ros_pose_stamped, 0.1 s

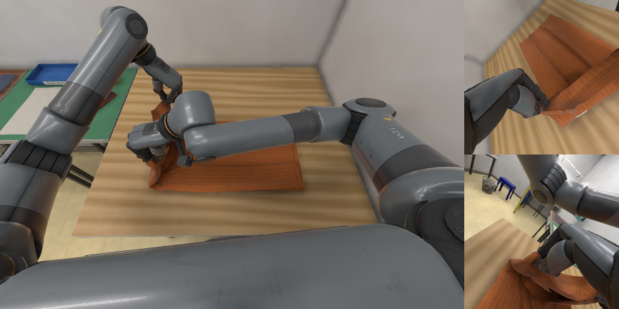R 375 190 140, 3 26 -97, 14 96 26, 0, tips 16 32 124, 24 48 124, 6 48 125, -13 47 121. L 588 156 139, 3 26 -96, 12 96 27, 0, tips 14 -42 122, 23 -45 123, 6 -51 125, -13 -47 121. Base. Camera 117 -7 565, 50 -5 -86, -10 -99 0
right_pose: {position: {x: 0.3755, y: 0.1902, z: 0.1404}, orientation: {x: 0.070, y: 0.989, z: 0.131, w: 0.007}}
right_gripper: {position: 0.0000}
right_thumb: {thumb_x: 0.0161, thumb_y: 0.0319, thumb_z: 0.1235}
right_index: {index_x: 0.0235, index_y: 0.0476, index_z: 0.1240}
right_middle: {middle_x: 0.0056, middle_y: 0.0484, middle_z: 0.1251}
right_ring: {ring_x: -0.0126, ring_y: 0.0474, ring_z: 0.1209}
left_pose: {position: {x: 0.5881, y: 0.1557, z: 0.1387}, orientation: {x: 0.060, y: 0.989, z: 0.134, w: 0.008}}
left_gripper: {position: 0.0000}
left_thumb: {thumb_x: 0.0140, thumb_y: -0.0416, thumb_z: 0.1224}
left_index: {index_x: 0.0233, index_y: -0.0449, index_z: 0.1230}
left_middle: {middle_x: 0.0056, middle_y: -0.0513, middle_z: 0.1250}
left_ring: {ring_x: -0.0126, ring_y: -0.0474, ring_z: 0.1213}
base: {forward: 0.0000, left: 0.0000, turn_left: 0.000}

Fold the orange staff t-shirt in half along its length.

right_pose: {position: {x: 0.3753, y: 0.1969, z: 0.1403}, orientation: {x: 0.062, y: 0.989, z: 0.131, w: 0.006}}
right_thumb: {thumb_x: 0.0211, thumb_y: 0.0659, thumb_z: 0.1082}
right_index: {index_x: 0.0225, index_y: 0.0289, index_z: 0.1147}
right_middle: {middle_x: 0.0056, middle_y: 0.0377, middle_z: 0.1191}
right_ring: {ring_x: -0.0121, ring_y: 0.0474, ring_z: 0.1204}
left_pose: {position: {x: 0.5892, y: 0.1670, z: 0.1386}, orientation: {x: 0.052, y: 0.990, z: 0.134, w: 0.006}}
left_gripper: {position: 0.0005}
left_thumb: {thumb_x: 0.0213, thumb_y: -0.0715, thumb_z: 0.1068}
left_index: {index_x: 0.0218, index_y: -0.0295, index_z: 0.1153}
left_middle: {middle_x: 0.0056, middle_y: -0.0393, middle_z: 0.1188}
left_ring: {ring_x: -0.0130, ring_y: -0.0474, ring_z: 0.1213}
base: {forward: -0.0038, left: 0.0000, turn_left: -0.020}
